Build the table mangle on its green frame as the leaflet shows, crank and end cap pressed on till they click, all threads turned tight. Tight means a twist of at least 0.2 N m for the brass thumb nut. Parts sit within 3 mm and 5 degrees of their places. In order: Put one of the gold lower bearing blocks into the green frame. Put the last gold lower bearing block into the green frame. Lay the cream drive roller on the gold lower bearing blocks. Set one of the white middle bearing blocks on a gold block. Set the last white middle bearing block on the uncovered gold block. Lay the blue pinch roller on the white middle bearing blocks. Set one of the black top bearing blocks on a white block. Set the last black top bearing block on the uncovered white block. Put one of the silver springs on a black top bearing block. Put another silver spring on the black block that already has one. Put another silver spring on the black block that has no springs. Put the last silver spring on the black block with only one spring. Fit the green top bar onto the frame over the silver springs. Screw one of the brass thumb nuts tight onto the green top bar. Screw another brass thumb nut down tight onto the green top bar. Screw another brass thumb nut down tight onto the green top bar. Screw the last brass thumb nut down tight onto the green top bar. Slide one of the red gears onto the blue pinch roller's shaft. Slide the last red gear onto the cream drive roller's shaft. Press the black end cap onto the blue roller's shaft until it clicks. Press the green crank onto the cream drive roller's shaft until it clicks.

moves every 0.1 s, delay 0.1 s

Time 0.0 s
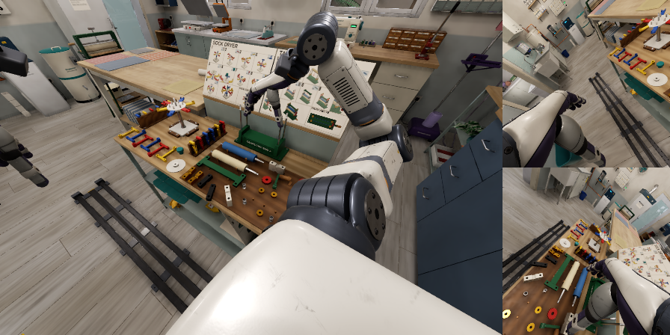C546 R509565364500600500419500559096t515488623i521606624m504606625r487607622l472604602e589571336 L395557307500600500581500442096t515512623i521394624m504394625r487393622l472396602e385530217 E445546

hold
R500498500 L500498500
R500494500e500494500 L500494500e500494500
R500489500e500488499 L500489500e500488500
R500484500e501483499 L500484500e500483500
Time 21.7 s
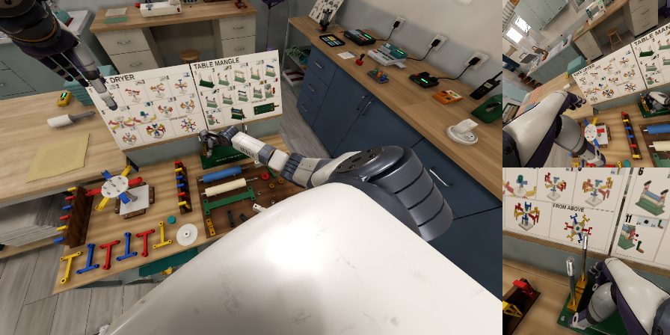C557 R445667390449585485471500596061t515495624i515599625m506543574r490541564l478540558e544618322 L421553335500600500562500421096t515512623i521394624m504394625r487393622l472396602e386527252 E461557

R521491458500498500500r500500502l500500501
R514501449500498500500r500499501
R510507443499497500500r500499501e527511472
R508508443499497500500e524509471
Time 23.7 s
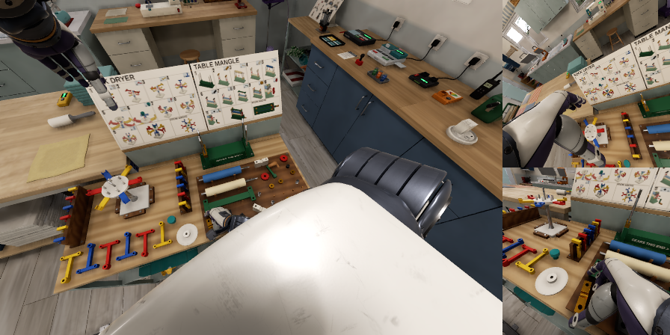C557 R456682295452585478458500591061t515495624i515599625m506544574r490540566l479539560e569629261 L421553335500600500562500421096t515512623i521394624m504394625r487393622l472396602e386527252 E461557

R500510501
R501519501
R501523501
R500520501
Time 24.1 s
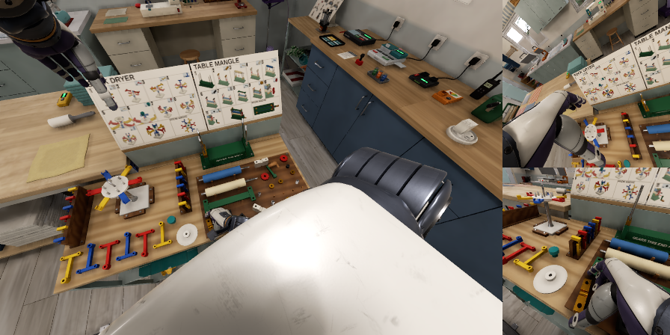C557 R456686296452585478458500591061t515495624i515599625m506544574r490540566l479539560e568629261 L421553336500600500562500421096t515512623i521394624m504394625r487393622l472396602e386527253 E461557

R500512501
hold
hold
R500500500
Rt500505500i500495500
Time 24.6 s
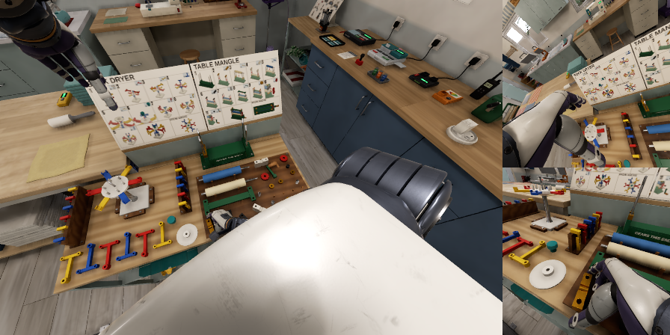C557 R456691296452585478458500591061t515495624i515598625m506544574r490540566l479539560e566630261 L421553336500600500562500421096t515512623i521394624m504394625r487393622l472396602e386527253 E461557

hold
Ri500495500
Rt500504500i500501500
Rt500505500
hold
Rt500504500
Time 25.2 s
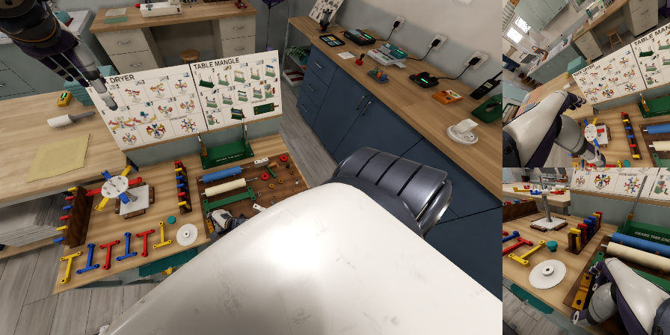C557 R456691296452585478458500591050t515505624i515596625m506544574r490540566l479539560e566630260 L421553335500600500562500421096t515512623i521394624m504394625r487393622l472396602e386527253 E461557

Rt500504500
Rt500504500
Rt500501500i500498500
Rt500505500i500493501m500500499r500500499l500500499
Rt500510500i500487501m500500497r500500497l500500497
R500498500t501514500i501485502l501500497
R500488500i501486501m500500497r500500497
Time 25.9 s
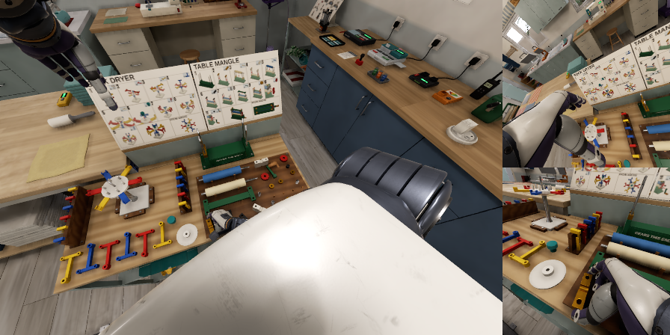C557 R456691296452585478458500591047t515507624i515594625m506544572r490540565l479539558e566629260 L421553335500600500562500421096t515512623i521394624m504394625r487393622l472396602e386527252 E461557

R501476502t501515499i501485501m500500497r500500497l501501497
R503467509m500500497
R507464518t501516499m500500497r500500497
R510467532500501500500m500500497r500500497l500500498
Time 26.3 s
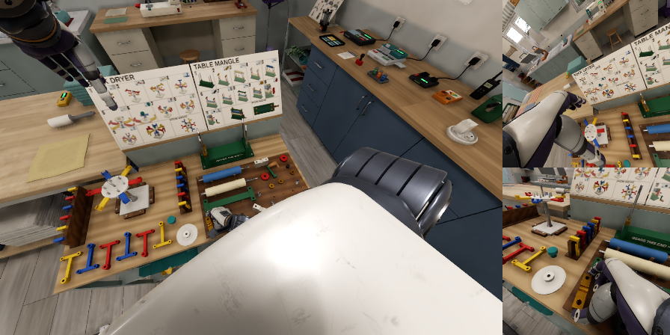C557 R457681298452585478458500591046t515507624i515593626m506544568r490540561l479540555e570629264 L421553336500600500562500421096t515512623i521394624m504394625r487393622l472396602e386527253 E461557

R514473543e515495539
R515476547499501500500m500500497r500501497l500500498e516493544
R516476548499502500500e515490543
R516475547500502500500e514488540
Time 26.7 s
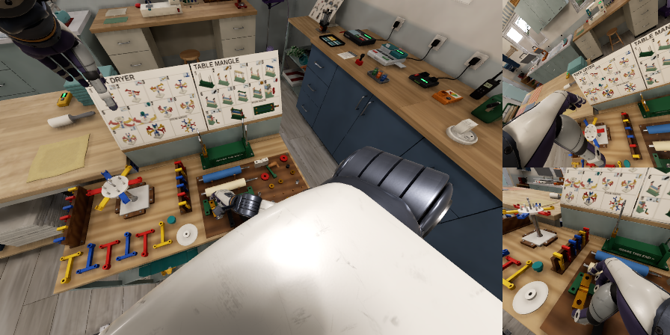C557 R462671313452585478459500591046t515507624i515593626m506544566r491540559l479540553e575627276 L421553335500600500562500421096t515512623i521394624m504394625r487393622l472396602e386527252 E461557

R516476547m500501498r499501499l500501499e514486539
R516476547500502500500e513484538
R516476548
R516476548500502500500r500501499l500501499
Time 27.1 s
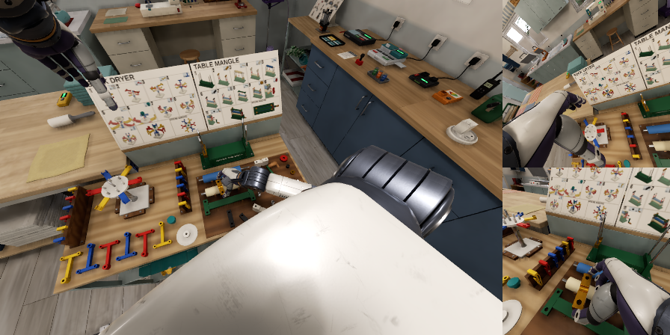C557 R470659336451585479462500592047t515507624i515593626m506545563r490541557l479541552e582619297 L421553335500600500562500421096t515512623i521394624m504394625r487393622l472396602e386527252 E461557

R516476548
R516477547500502500500
R516476548
R516476546500502500500
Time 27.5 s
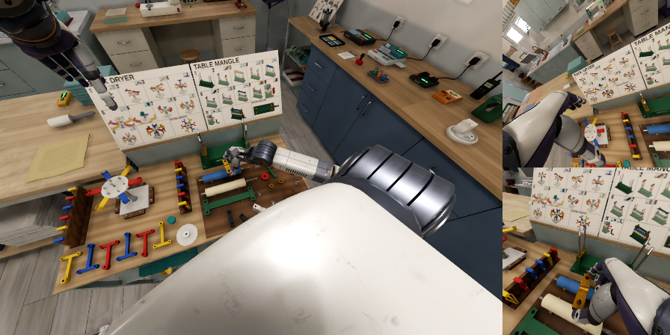C557 R476651353451585480464500593047t515507624i515593626m506545563r490542556l478542551e586612307 L421553335500600500562500421096t515512623i521394624m504394625r487393622l472396602e386527252 E461557

R516475548501502500500
R516476547501502500500
R516476548500502500500
R516477547500502500500
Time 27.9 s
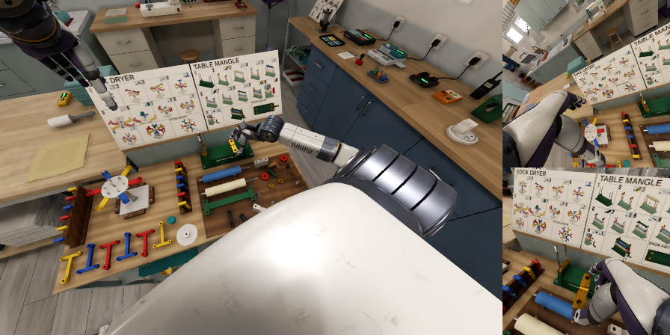C557 R483641373450585482466500594047t515507624i515593626m506545563r490542556l478542551e588602318 L421553335500600500562500421096t515512623i521394624m504394625r487393622l472396602e386527252 E461557

R516480548
R516488549500502500500
R515496548
R512502540501502500500
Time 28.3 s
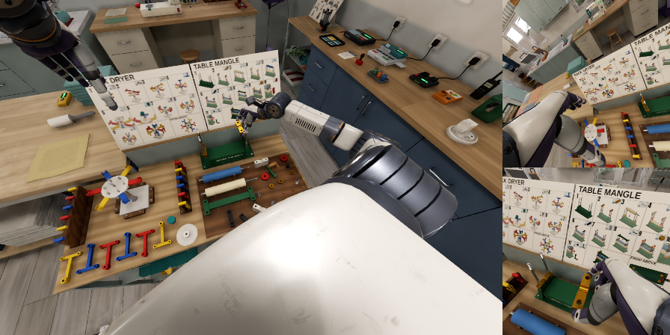C557 R490633394450585483468500595047t515507624i515593626m506545563r490542556l478542551e587595327 L421553335500600500562500421096t515512623i521394624m504394625r487393622l472396602e386527252 E461557

R508504529
R504503513
hold
R500499499t503516499r500501500
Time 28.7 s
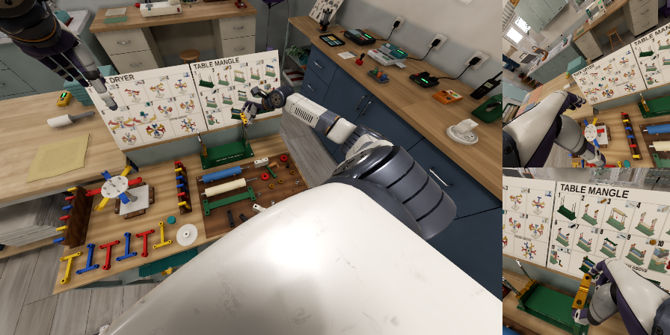C557 R494635406450585484470500595047t515507624i515593626m506545563r490542556l478542551e582595330 L421554335500600500562500421096t515512623i521394624m504394625r487393622l472396602e386527252 E461557

hold
R500500500
R500503500500501500500
R500505500
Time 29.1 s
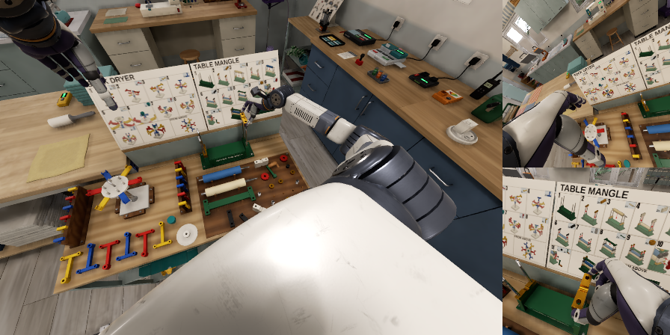C557 R494635406450585484470500595047t516507625i515593626m506545563r490543556l478542551e582595330 L421553335500600500562500421096t515512623i521394624m504394625r487393622l472396602e386527252 E461557

R500506500500501501500
R500506500
hold
Rt500516499i500486500
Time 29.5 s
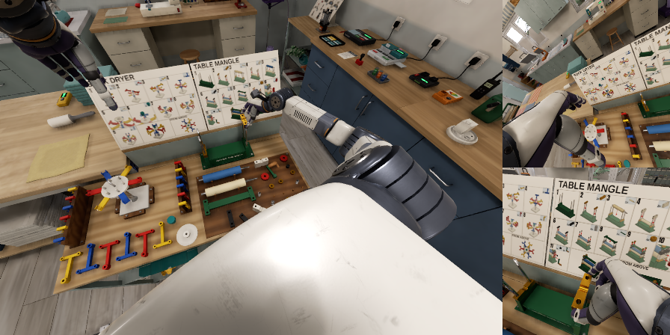C557 R493637406449585485471499596047t516507625i515593626m506545563r490543556l478542551e582596329 L421553335500600500562500421096t515512623i521394624m504394625r487393622l472396602e386527252 E461557

hold
hold
R500517500
R500534500
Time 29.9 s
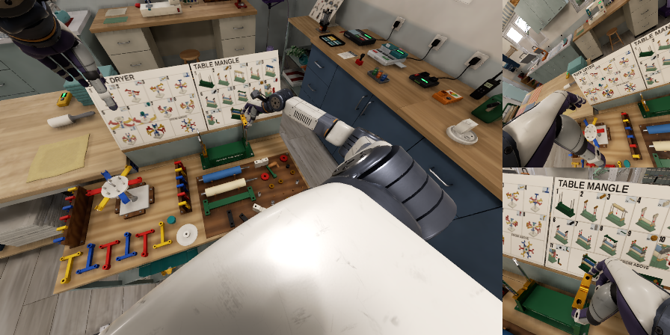C557 R493638406449585485471499596047t515507624i514593625m506545563r490543556l478542551e581597329 L421553335500600500562500421096t515512623i521394624m504394625r487393622l472396602e386527252 E461557

R500542499
R500540500
R500539500
R500539500
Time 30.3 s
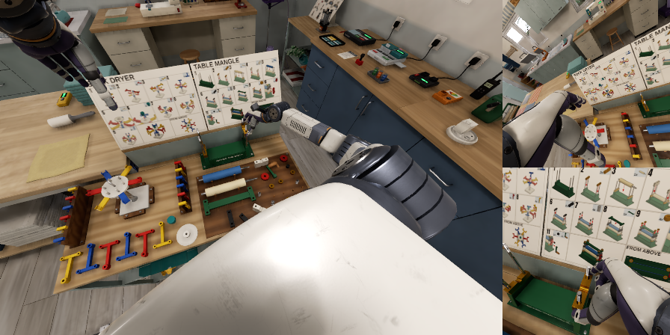C557 R493653406449584485471500596047t515507624i514593625m506545563r490543556l478542551e578602327 L421553335500600500562500421096t515512623i521394624m504394625r487393622l472396602e386527252 E461557

R500538500
R500536500
R500525500
R500511500
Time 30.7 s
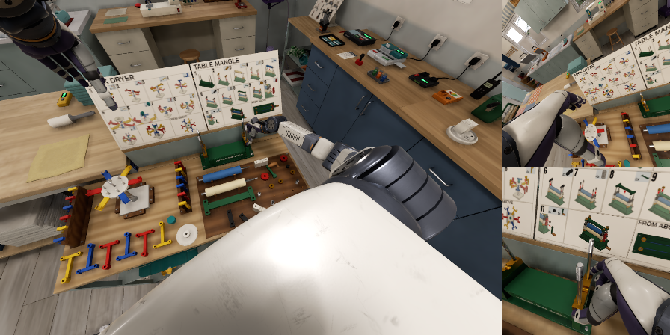C557 R493670406449584485471500596047t515507624i514593625m506545563r490543556l478542551e571608325 L421553335500600500562500421096t515512623i521394624m504394625r487393622l472396602e386527252 E461557

hold
hold
hold
hold
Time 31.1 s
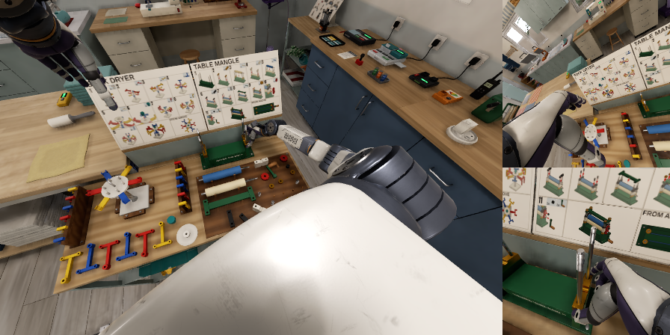C557 R493673406449585485471499596047t515507624i514593625m506545563r490543556l478542551e569609325 L421553336500600500562500421096t515512623i521394624m504394625r487393622l472396602e386527253 E461557

R500500500t501512500i502489501
Rt500504500i500497500
Rt500499500i500501500
R500500500t500497500i499503500
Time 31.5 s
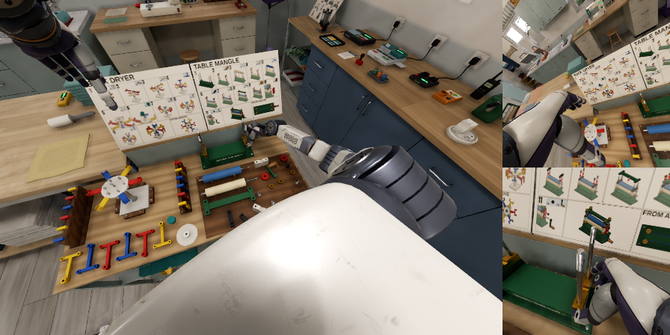C557 R493673406449585485471499596049t515506624i514595625m506545563r490543556l478542551e570609325 L421553335500600500562500421096t515512623i521394624m504394625r487393622l472396602e386527252 E461557

Rt500495500i500505500
Rt500488500i500507500m500499505r500499502l500499504
Rt500490500i501502500m500498507r500498506l500499503
Rt500494500m500498508r500499504l501498506
R502499500m500500506r500499503l500500503
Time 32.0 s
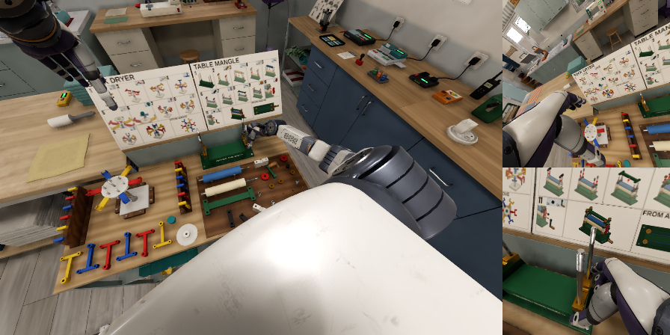C557 R493673406449585485471499596062t515495625i514600625m506543568r490541560l478541554e569609325 L421553335500600500562500421096t515512623i521394624m504394625r487393622l472396602e386527252 E461557

R509490501m500501505r500500502l500500503e512492502
R518481500500500499500l500500502
R526478491500500497500r500500502
R530480478501500495500r500500502
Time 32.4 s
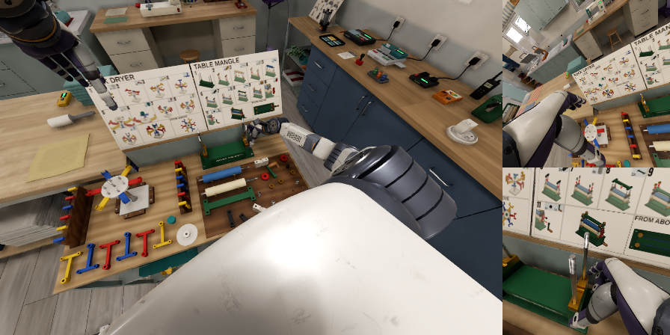C557 R499667406450585485471500596061t515495625i514599625m506544574r490541562l478540557e578604324 L421553335500600500562500421096t515512623i521394624m504394625r487393622l472396602e386527252 E461557

R527489464502499493500l500500501
R519499452503499491500r500500502
R504506447503499490500
R491507448503499489500l501499501
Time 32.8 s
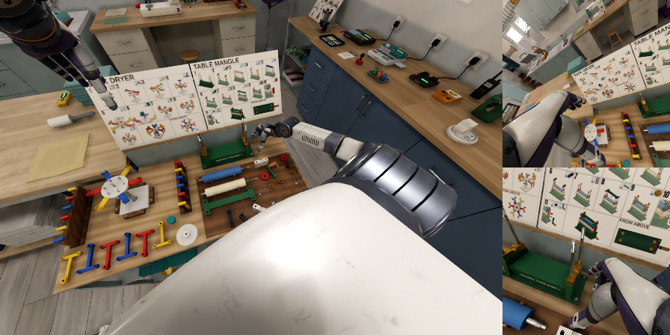C557 R508664390460591488471499596061t515495625i514599625m506544574r490541565l478540559e593599316 L421553336500600500561500421096t515512623i521394624m504394625r487393622l472396602e385527253 E461557

R476509453503500489500r500499501
R465510459503500489500
R460510462503500490500
R459510463503500490500
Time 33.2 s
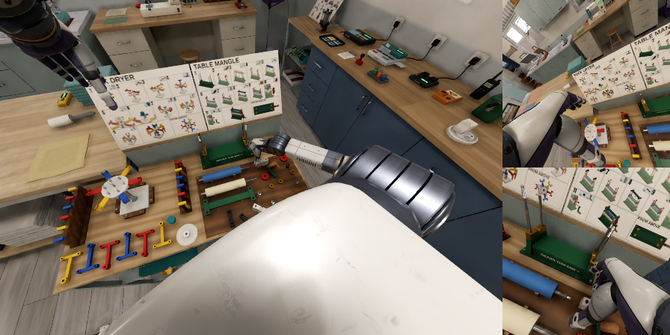C557 R500668373473596492471500596061t515495625i514599625m506544574r490540566l479539560e589609308 L421553336500600500562500421096t515512623i521394624m504394625r487393622l472396602e386527253 E461557

R458510462503499490500
R458509463503499490500
R459510463503500490500
R461509464503500490500
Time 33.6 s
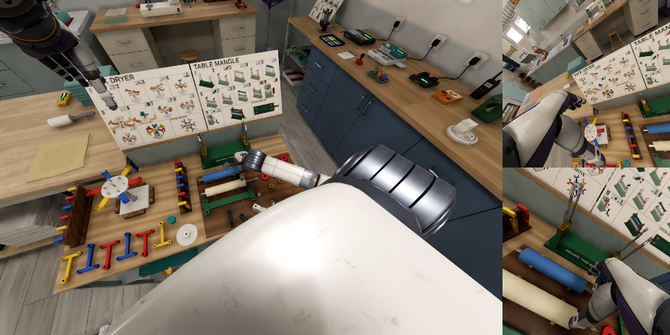C557 R481672355489599497470500595061t515495625i515599625m506544574r490540566l479539560e568625300 L421553335500600500562500421096t515512623i521394624m504394625r487393622l472396602e386527253 E461557

R467508470503499492500
R477505479502499494500
R489503489501500497500
hold
